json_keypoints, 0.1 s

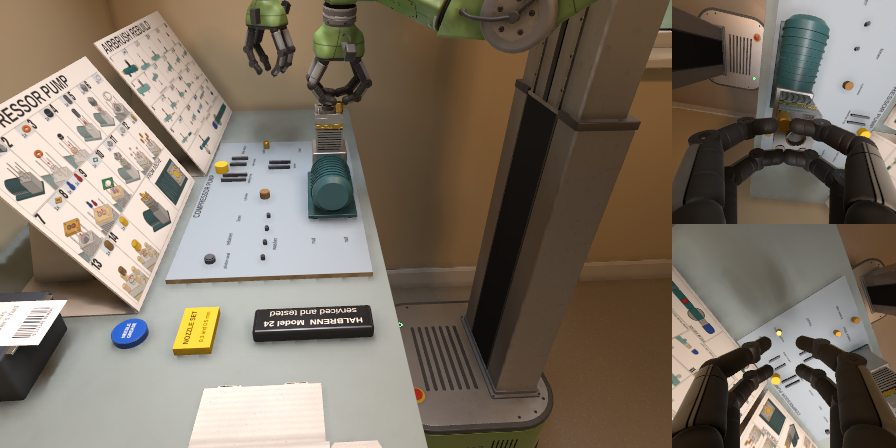R 492 -254 1010, 0 0 -100, -87 49 0, 26, tips 18 -21 147, 18 21 147, -18 21 147, -18 -21 147. L 345 -21 999, 2 -12 -99, 99 16 1, 10, tips 18 12 130, 18 -14 130, -18 -6 129, -18 6 129. Base. Camera 390 846 1278, -4 -83 -55, -100 5 0
{"right": {"points": [492.2, -254.2, 1129.7, 512.2, -265.7, 1009.7, 471.9, -242.9, 1009.7], "thumb": [18.5, -21.1, 146.9], "index": [18.4, 21.2, 146.9], "middle": [-18.4, 21.2, 146.5], "ring": [-18.4, -20.9, 146.5]}, "left": {"points": [342.2, -6.9, 1118.1, 359.9, -18.3, 999.0, 330.3, -23.2, 998.9], "thumb": [18.5, 12.4, 130.5], "index": [18.4, -13.6, 130.4], "middle": [-18.4, -6.0, 129.5], "ring": [-18.4, 6.4, 129.2]}, "base": [0.0, 0.0, 0.000]}

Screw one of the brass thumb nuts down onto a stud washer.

{"right": {"points": [492.4, -254.7, 1129.6, 512.4, -266.1, 1009.5, 472.1, -243.3, 1009.6], "thumb": [18.5, -20.7, 146.2], "index": [18.4, 22.0, 146.7], "middle": [-18.4, 21.5, 146.4], "ring": [-18.4, -20.7, 146.3]}, "left": {"points": [340.1, -6.5, 1116.6, 345.2, -23.5, 997.5, 326.3, -16.8, 997.4], "thumb": [18.4, 8.8, 128.7], "index": [18.4, -8.2, 128.0], "middle": [-18.4, -3.3, 128.2], "ring": [-18.4, 3.0, 127.3]}, "base": [0.0, -0.1, 0.000]}
